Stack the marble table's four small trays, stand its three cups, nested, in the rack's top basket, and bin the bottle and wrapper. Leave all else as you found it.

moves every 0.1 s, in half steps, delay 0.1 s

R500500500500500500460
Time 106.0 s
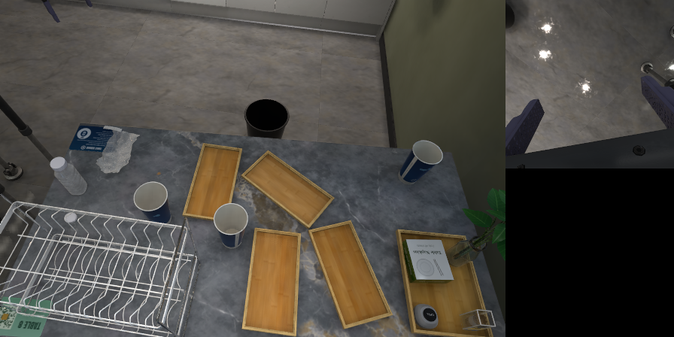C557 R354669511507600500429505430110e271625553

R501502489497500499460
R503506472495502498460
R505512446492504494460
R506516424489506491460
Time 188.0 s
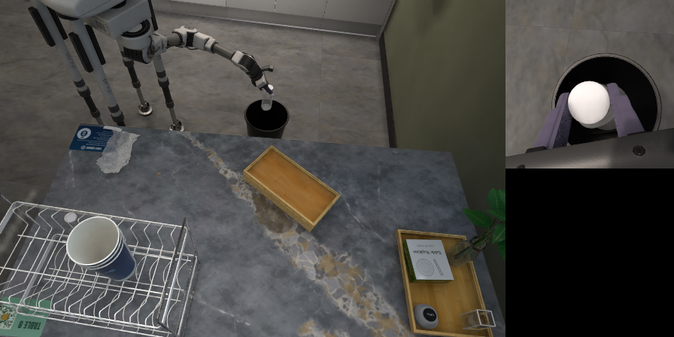C557 R535814575556582511519500402039e427767618

R530606499
R526608501
R523610502500500500500
R519610504e516534463
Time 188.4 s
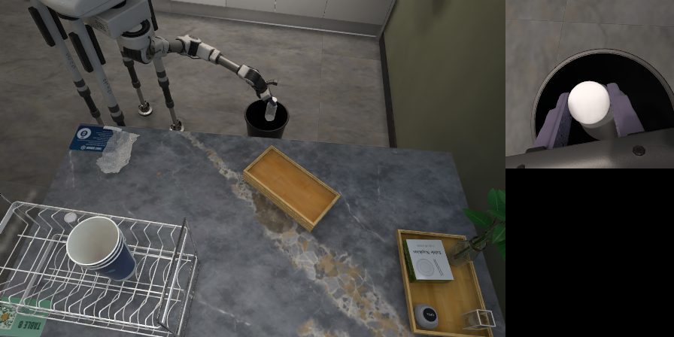C557 R542837575555583510518500402039e431775611

R515610503e517532461
R512610504
R510612502
R510608502
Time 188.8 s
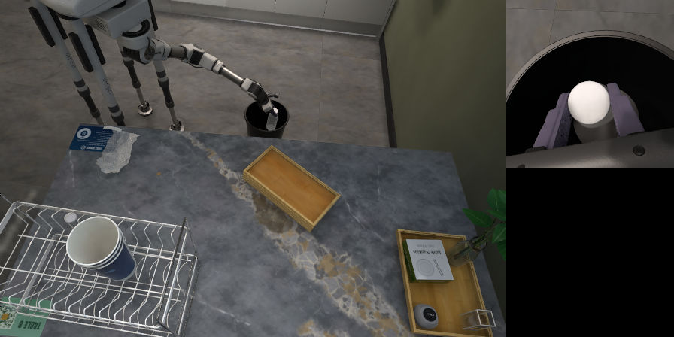C557 R545859575555583510518500402039e434782602

R510604502
R508590503
R506572502
R506550502
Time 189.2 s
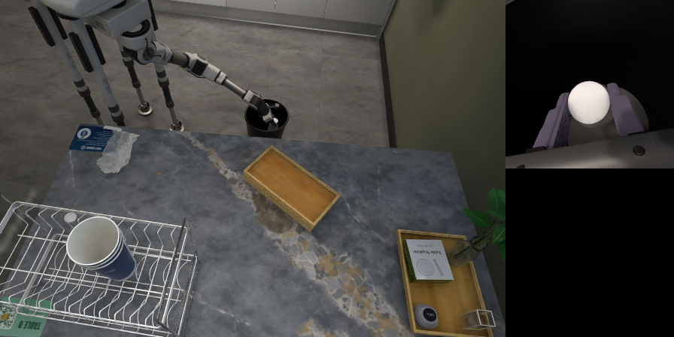C557 R547881576555583510518500402039e439788591

R504536501
R500528500
R500524500500500500522
R499514502
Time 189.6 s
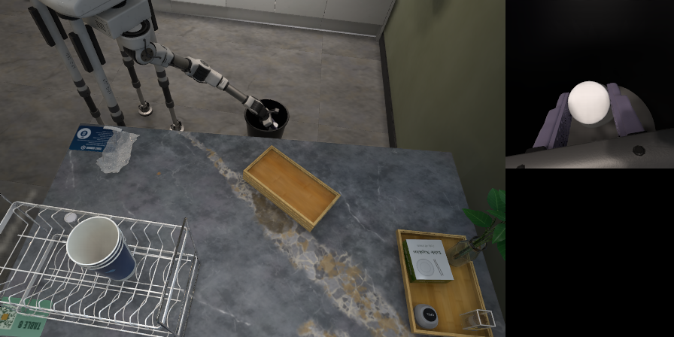C557 R548890576555583510518500402039e443791583

hold
hold
hold
hold
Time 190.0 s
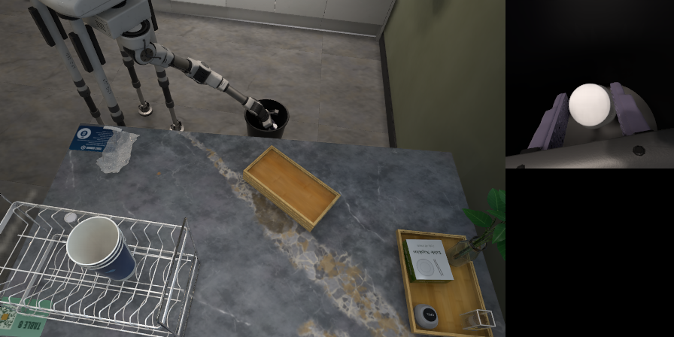C557 R548892576555583510518500402054e443791583

hold
hold
hold
hold
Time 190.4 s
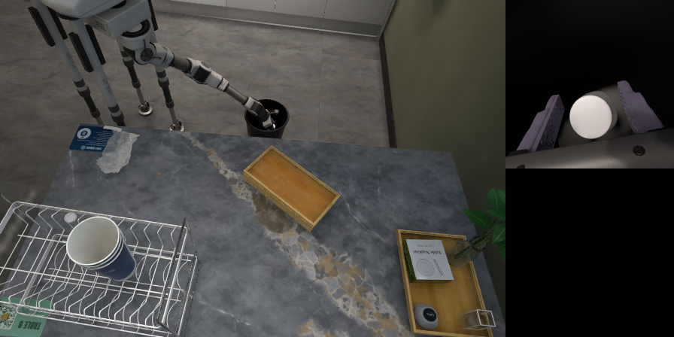C557 R548892576555583510518500402061e443791583

hold
hold
hold
hold
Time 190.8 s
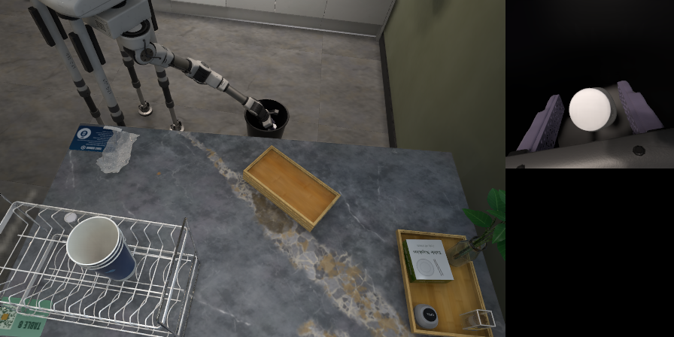C557 R548892576555583510518500402061e443791583

hold
hold
hold
hold
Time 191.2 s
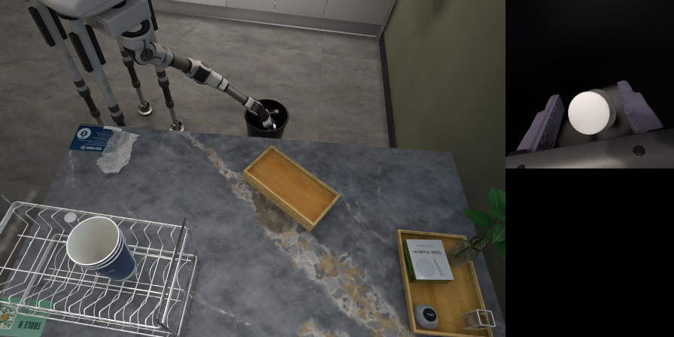C557 R548892576555583510518500402061e443791583

hold
hold
hold
hold
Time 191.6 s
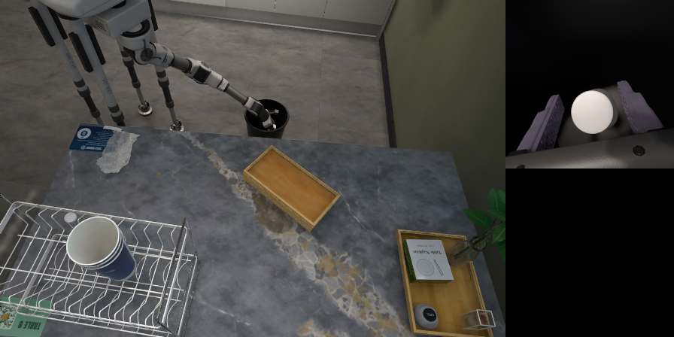C557 R548892576555583510518500402061e443791583

hold
hold
hold
hold
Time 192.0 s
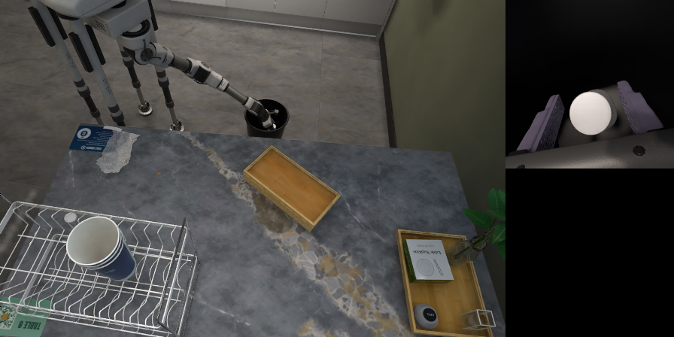C557 R548892576555583510518500402061e443791583

hold
hold
R498484499
R497464498
R496444499e479486548
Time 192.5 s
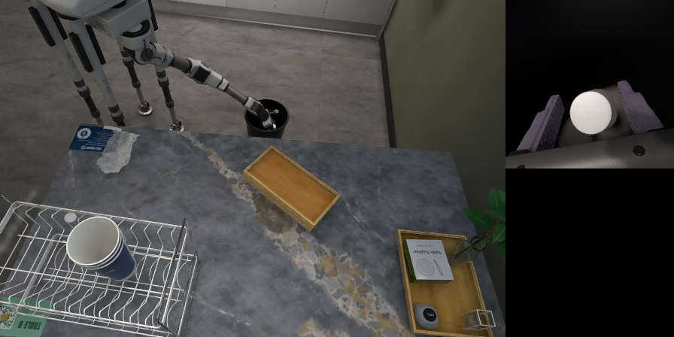C557 R548891576555583510518500402061e442791584

R494432498e478482553
R491416499e473478557
R488402496e472474558
R488394496
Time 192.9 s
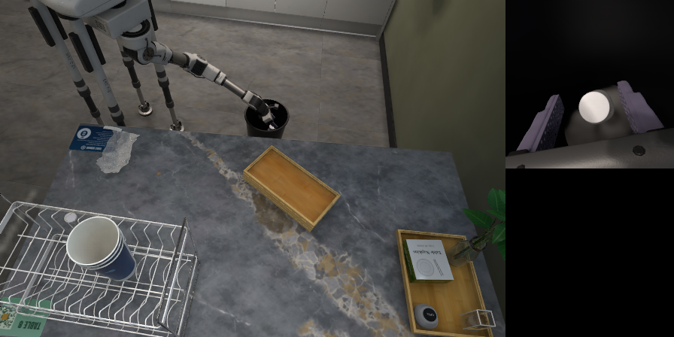C557 R546877575555583510518500402061e437788594

R487388494500502500540
R488386489500506500540
R489386485500510500540
R488388472500520500540
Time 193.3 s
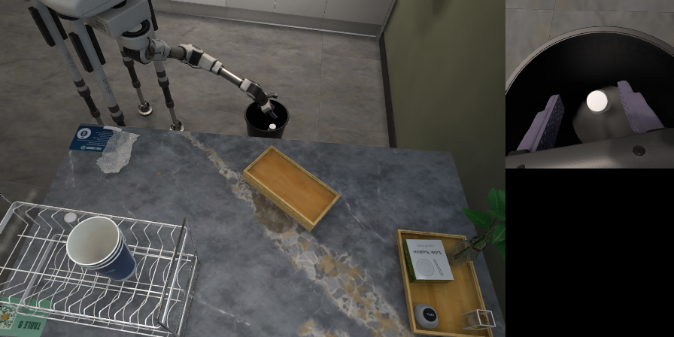C557 R544854574556583510517500401061e432781605

R486390461498528499540e495444543
R480396448499534497540
R472402442499534497540
R465406434500532500540
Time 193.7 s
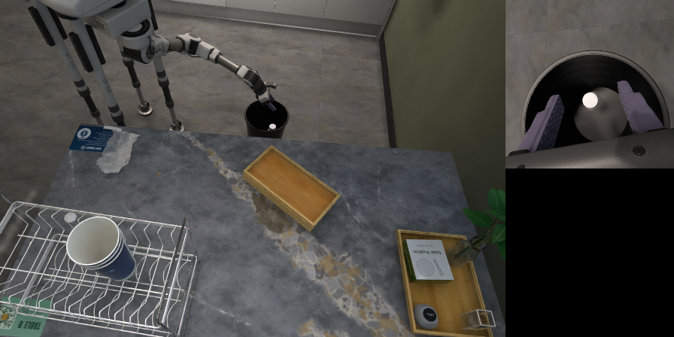C557 R540832567557582500500500400061e430771614

R463408433500530500537
R458412430498530499500
R455416428498528499500
R451418427498526499500
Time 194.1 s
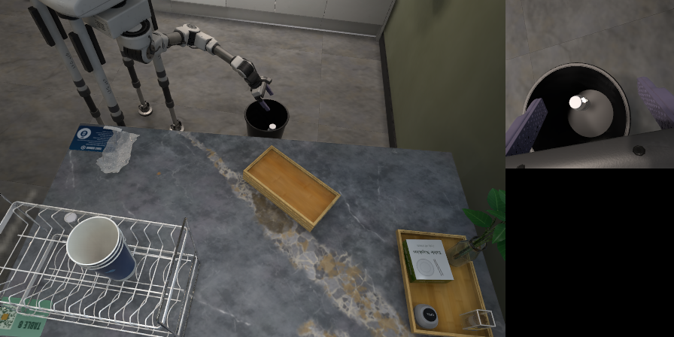C557 R532813554557581487478501403108e429762619

R449420426498526499500
R446422426498526499500
R445426425498526499500
R442428426498524499500
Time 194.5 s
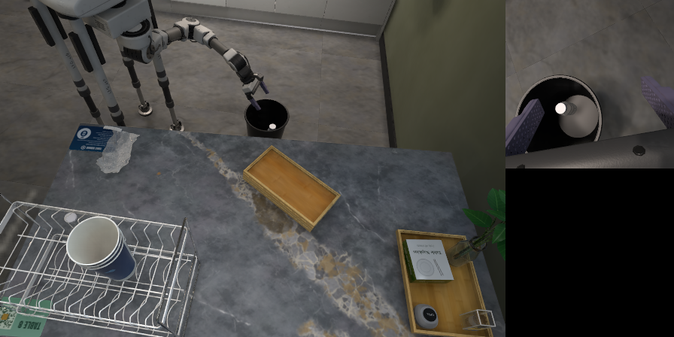C557 R522796539555580477460500408110e431755621

R442428426498524499500
R439430423498522499500
R439432424498522499500e532460488
R436432424498522499500
